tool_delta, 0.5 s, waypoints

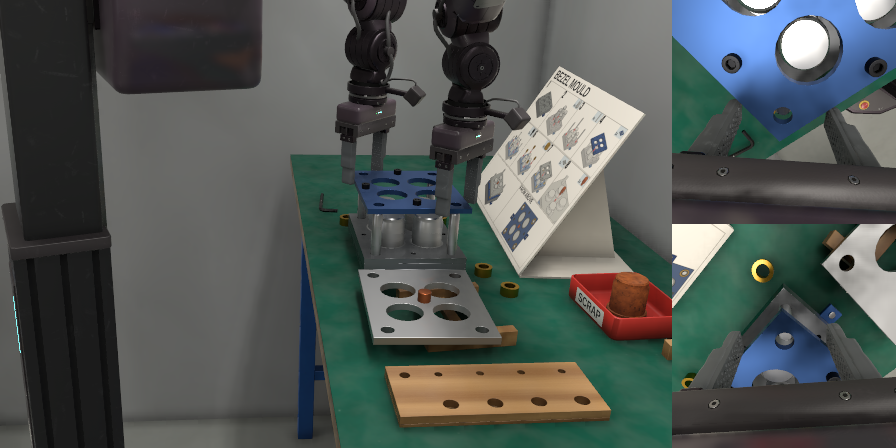R 199 372 1082, 0 100 -1, -62 -1 -79, 75. L 60 374 1228, -1 100 1, -61 0 -79, 74. Base. Camera 488, 1 36 93, 100 -4 0

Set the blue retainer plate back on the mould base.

R485499500501495499495 L515502498501506500495 B500500500
